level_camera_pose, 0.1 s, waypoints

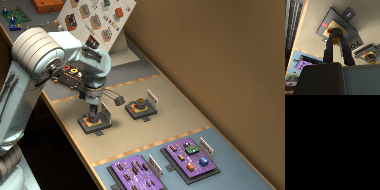R -73 996 1200, 0 100 0, 19 0 98, 18. Camera 1057, 5 60 80, 100 -9 0
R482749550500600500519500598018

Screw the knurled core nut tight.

R481749550500600500547500588000
